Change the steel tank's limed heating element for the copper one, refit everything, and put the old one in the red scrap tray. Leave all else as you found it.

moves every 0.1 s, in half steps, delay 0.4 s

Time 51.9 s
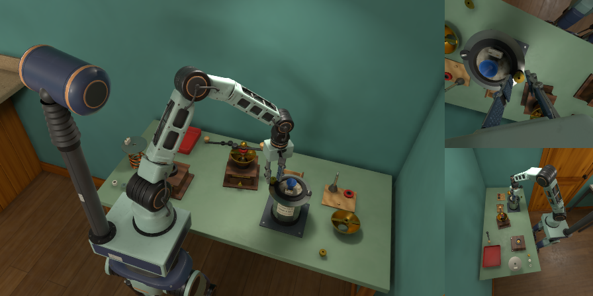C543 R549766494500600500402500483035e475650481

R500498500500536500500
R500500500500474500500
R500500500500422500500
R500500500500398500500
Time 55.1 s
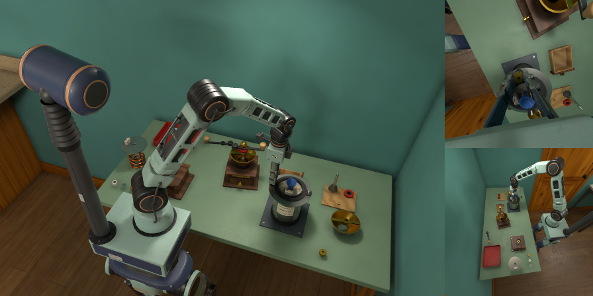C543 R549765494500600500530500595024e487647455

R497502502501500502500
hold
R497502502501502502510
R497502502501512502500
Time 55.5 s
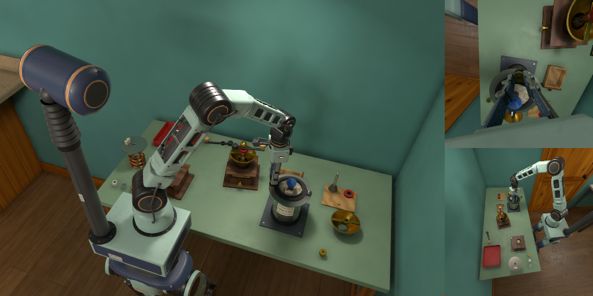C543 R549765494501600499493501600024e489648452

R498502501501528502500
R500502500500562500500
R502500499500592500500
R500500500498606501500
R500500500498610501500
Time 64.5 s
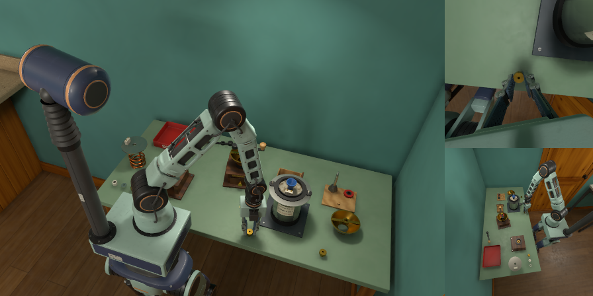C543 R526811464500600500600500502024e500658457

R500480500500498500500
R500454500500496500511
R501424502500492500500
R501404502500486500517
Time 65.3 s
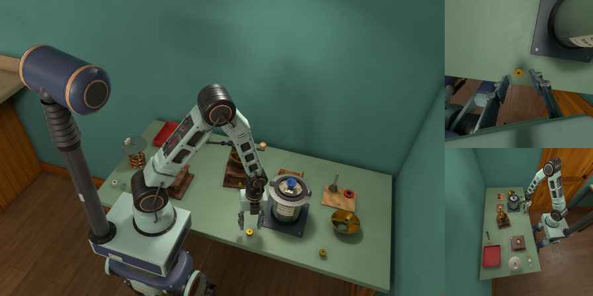C543 R527798464500600500600500507058e493651455

R512394506501480502500
R522398514500482500517
R545420529498482501500
R571444545500482503517
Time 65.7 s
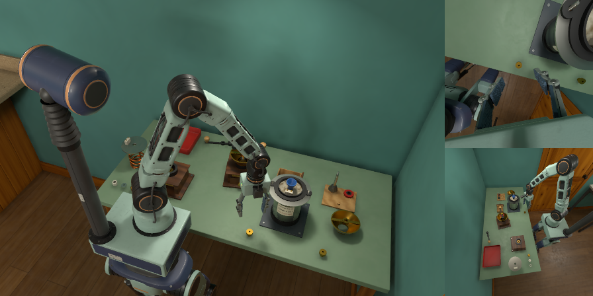C543 R526775464500600500598500521080e474640449

R588474555500482503500
R596492560500480500507
R593502559502480499500
R590508559502482499500
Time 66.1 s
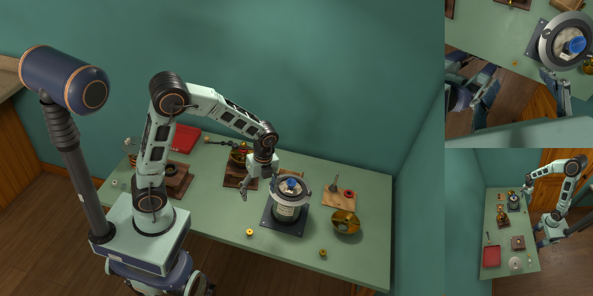C543 R535754469500600500594500535107e466637447

R583526552502484499500
R571546545500484497500
R542556529500488497500
R516556513
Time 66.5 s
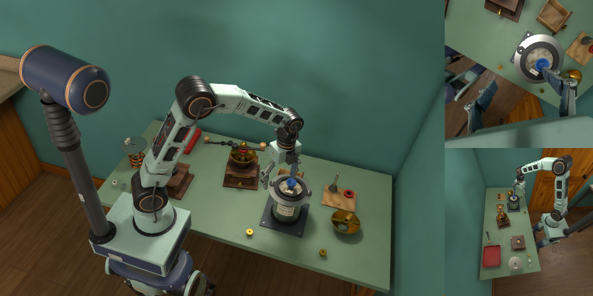C543 R555753482499600500588501548114e483645453

R503550500502498499500
R499546498
R499532498
R499512498500500497500
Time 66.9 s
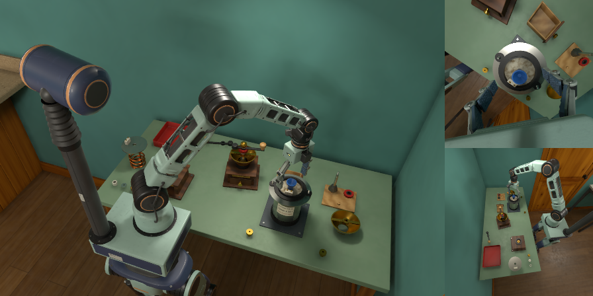C543 R565762488499600499583501556114e494653457

hold
R500498500500500500480
hold
hold
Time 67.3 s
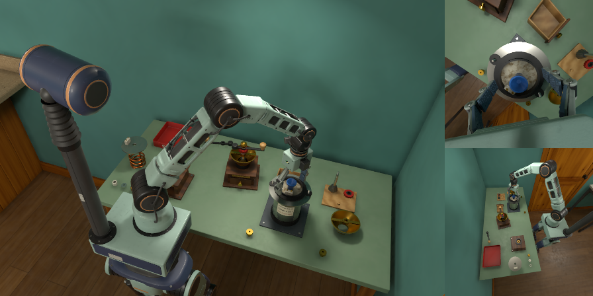C543 R565771488500600500583500556114e497655458

hold
hold
hold
R500500500500500500494
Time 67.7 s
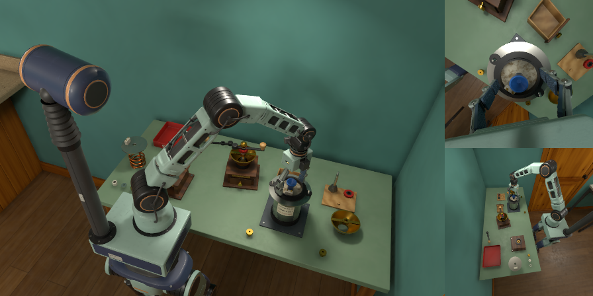C543 R565770488500600500583500556098e497655458

hold
hold
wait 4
R500482500
R500464500
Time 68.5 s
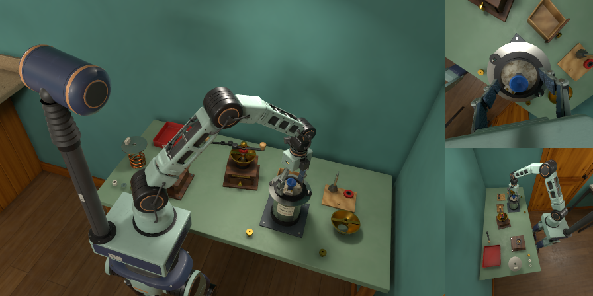C543 R565770488500600500583500556098e497655458

R500454500
R500454500
R497452500
R486450498
R457454491
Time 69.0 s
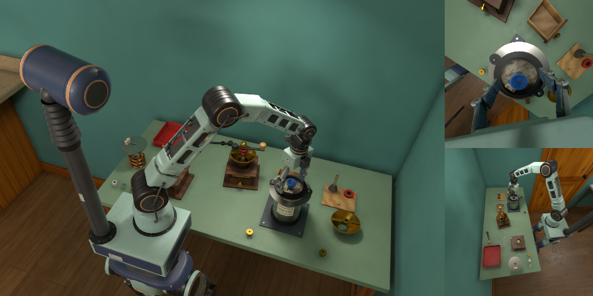C543 R565765488500600500583500556098e495653457

R425460484
R401474482
R392488483
R391500491
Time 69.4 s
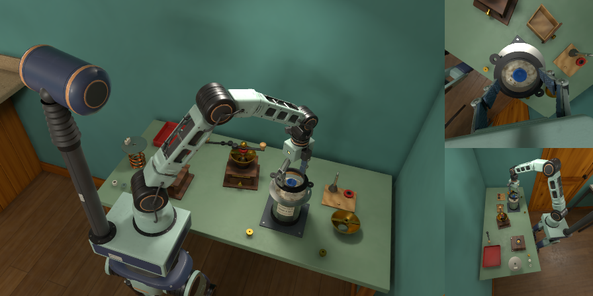C543 R563755488500600500583500556098e488648455

R390508500
R393518507
R396528515
R403546519
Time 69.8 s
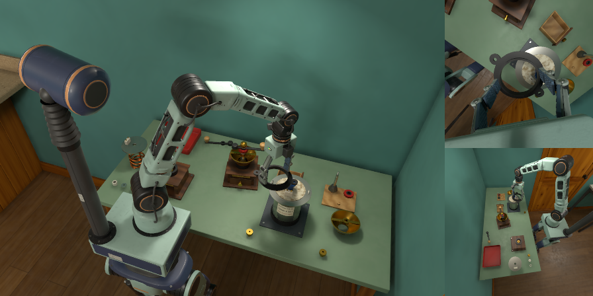C543 R542751484501600500583499556098e470638451

R416562523
R430578522
R442586519
R454596515500500500500
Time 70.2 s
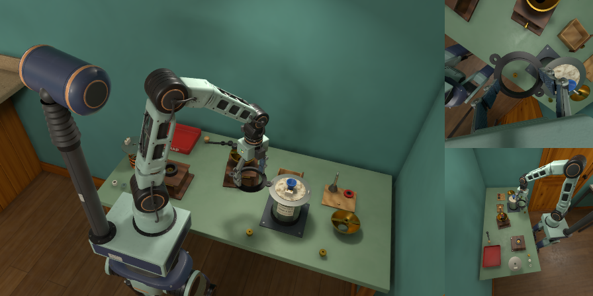C543 R519756486501600500583499556098e458635449

R466600511
R475604510
R483604507
R487606502
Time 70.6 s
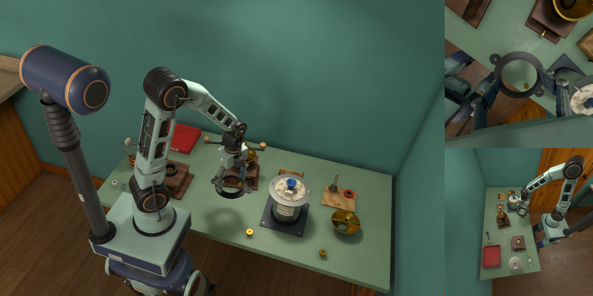C543 R505773491500600500583500556098e464637455

R493598500
R498576501
R498554501
R500532500
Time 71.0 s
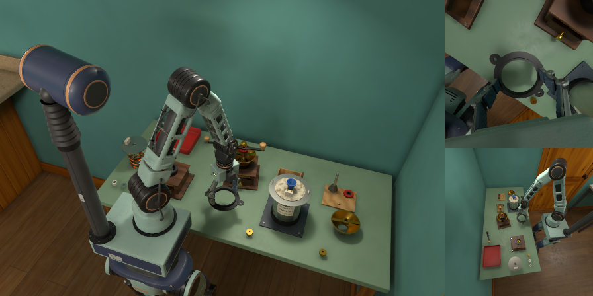C543 R500797493500600500583500556098e480648470

R500520500
R500508500
R500502500
hold
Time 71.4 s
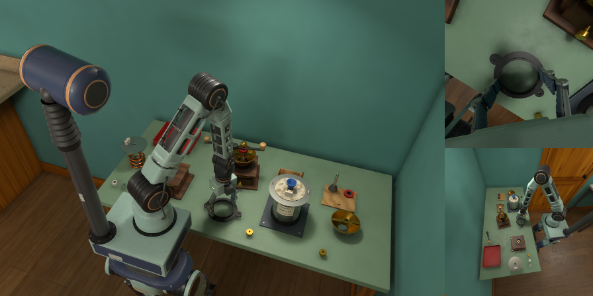C543 R499812493500600500583500556098e488657480

hold
hold
R500502500
R500504500
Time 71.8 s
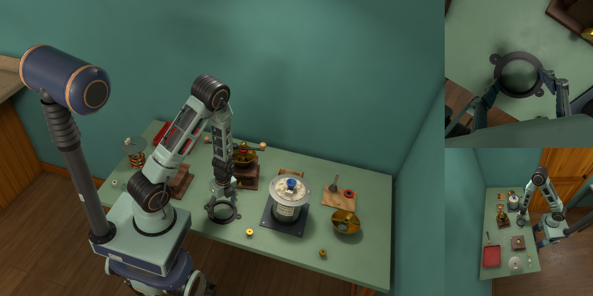C543 R499814493500600500583500556098e488658481

R500500500
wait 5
R500500500500500500514
hold
hold
hold
hold
R500484500500502500500
